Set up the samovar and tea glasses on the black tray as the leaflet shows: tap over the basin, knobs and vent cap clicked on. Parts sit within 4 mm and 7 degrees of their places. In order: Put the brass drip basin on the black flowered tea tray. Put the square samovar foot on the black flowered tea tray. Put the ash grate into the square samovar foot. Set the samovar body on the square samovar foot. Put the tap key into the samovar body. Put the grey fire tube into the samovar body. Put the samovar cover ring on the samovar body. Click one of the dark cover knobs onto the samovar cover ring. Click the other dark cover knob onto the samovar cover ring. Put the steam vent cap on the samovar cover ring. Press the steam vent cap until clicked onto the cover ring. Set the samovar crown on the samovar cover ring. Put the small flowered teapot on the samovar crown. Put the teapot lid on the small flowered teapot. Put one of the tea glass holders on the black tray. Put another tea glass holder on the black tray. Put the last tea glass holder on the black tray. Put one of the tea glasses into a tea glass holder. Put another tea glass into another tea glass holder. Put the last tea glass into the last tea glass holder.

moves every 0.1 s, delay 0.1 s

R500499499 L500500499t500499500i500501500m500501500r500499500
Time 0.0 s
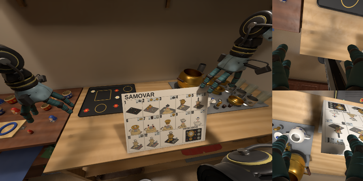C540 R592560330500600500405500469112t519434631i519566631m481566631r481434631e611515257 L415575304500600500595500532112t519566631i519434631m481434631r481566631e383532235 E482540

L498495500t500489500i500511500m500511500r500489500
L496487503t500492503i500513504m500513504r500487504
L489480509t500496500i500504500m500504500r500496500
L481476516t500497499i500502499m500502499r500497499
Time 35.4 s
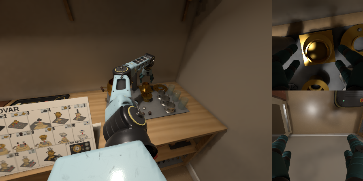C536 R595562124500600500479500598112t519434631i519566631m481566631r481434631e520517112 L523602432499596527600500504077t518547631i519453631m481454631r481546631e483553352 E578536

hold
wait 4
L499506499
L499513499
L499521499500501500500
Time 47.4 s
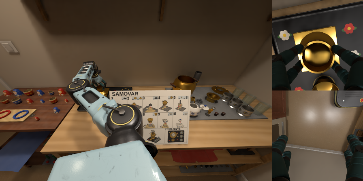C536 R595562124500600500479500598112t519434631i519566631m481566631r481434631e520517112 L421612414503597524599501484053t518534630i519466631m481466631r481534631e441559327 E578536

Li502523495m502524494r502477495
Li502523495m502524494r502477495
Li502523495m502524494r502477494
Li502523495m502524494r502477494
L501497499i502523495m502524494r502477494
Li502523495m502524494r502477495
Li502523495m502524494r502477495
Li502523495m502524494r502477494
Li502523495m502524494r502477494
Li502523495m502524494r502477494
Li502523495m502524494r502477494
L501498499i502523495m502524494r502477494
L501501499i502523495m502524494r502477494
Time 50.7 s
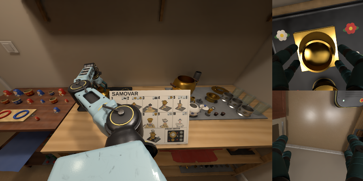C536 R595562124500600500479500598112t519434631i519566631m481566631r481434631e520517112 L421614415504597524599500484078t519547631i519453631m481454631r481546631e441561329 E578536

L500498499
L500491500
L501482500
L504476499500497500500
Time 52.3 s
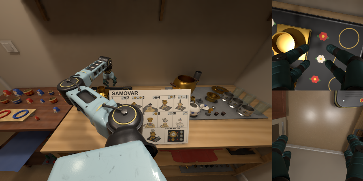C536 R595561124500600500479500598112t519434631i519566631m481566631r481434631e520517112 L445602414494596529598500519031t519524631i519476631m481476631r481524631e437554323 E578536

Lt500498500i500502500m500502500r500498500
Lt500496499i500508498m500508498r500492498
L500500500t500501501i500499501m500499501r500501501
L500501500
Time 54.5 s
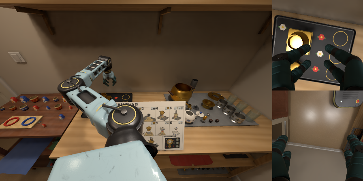C536 R595560124500600500479500598112t519434631i519566631m481566631r481434631e520517113 L445601415494596529598500519027t519522631i519479631m481479631r481521631e437556324 E578536

R500479499e500475499 L500478500e500475500
R500487499e500482499 L500486500e500483500
hold
hold
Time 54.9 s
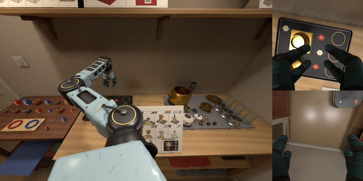C536 R595561124500600500479500598112t519434631i519566631m481566631r481434631e520516113 L445602415495596529598500519027t519522631i519479631m481479631r481521631e437556324 E578536

hold
hold
B504500496
B514500485
B528500471
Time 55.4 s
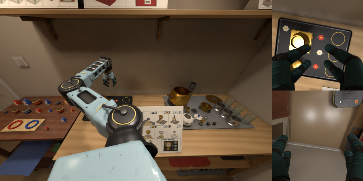C536 R595562124500600500479500598112t519434631i519566631m481566631r481434631e521517113 L445603415495596529598500519027t519522631i519479631m481479631r481521631e438556324 E578536

B541499458
B550498448
B555498442
B557498440
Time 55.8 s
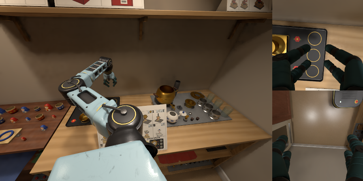C536 R596562124500600500479500598112t519434631i519566631m481566631r481434631e522516112 L446603415495596528598500519027t519522631i519479631m481479631r481521631e439556324 E578536

B555497442
B549498447
B540499457
B529499470
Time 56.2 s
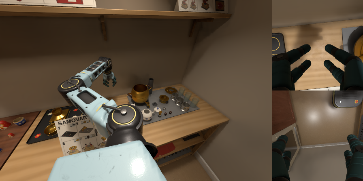C536 R595562124500600500479500598112t519434631i519566631m481566631r481434631e519516112 L445603414494596528598500519027t519522631i519479631m481479631r481521631e436556323 E578536

B515499485
hold
hold
hold
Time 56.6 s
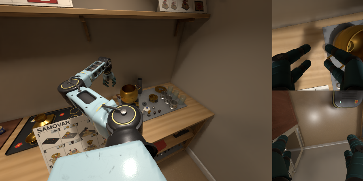C536 R594562124500600500479500598112t519434631i519566631m481566631r481434631e518516112 L444602414494596528598500519027t519522631i519479631m481479631r481521631e435556323 E578536

hold
hold
hold
hold
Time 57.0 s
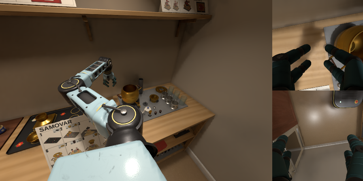C536 R595562124500600500479500598112t519434631i519566631m481566631r481434631e520516112 L445603415495596529598500519027t519522631i519479631m481479631r481521631e437556324 E578536

hold
L508496499501493500500
L519492500502487500500
L536493500503482501500
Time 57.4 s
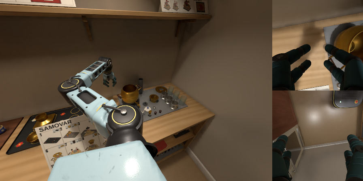C536 R595562124500600500479500598112t519434631i519566631m481566631r481434631e520517113 L446602415494596529598500521027t519522631i519479631m481479631r481521631e438556324 E578536

L549497500503481501500
L559501499502480501500e516497520
L563504499502480501500e520500523
L565506498502480501500
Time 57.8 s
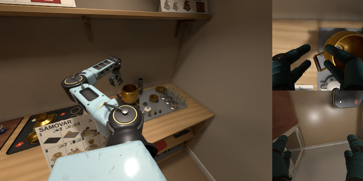C536 R595562124500600500479500598112t519434631i519566631m481566631r481434631e520516113 L460601415486595530591500542027t519522631i519479631m481479631r481521631e440553328 E578536

L566507497503480502500
L566509496503480502500
L565511496503480502500
L564516497502479501500e544506530
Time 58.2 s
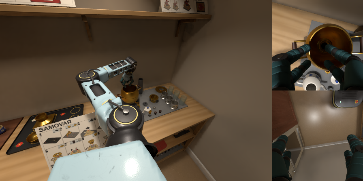C536 R595562124500600500479500598112t519434631i519566631m481566631r481434631e520516112 L482603414477593528578500562027t519522631i519479631m481479631r481521631e450552337 E578536

L562520498502479501500
L559527499502480502500
L554533500502480502500
L545543500502481502500
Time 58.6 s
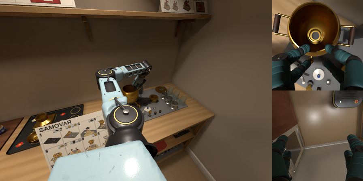C536 R595562124500600500479500598112t519434631i519566631m481566631r481434631e520517112 L501609414470592524563500578027t519522631i519479631m481479631r481521631e466554347 E578536

L536550499502482502500
L524555499502484502500
L515555500502486501500
L507547500502489501500
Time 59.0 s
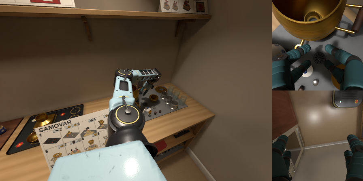C536 R595562124500600500479500598112t519434631i519566631m481566631r481434631e519517112 L517627414461591517542501591027t519522631i519479631m481478631r481521631e485558352 E578536

L502537500501492500500
L500522499
L499510499
hold
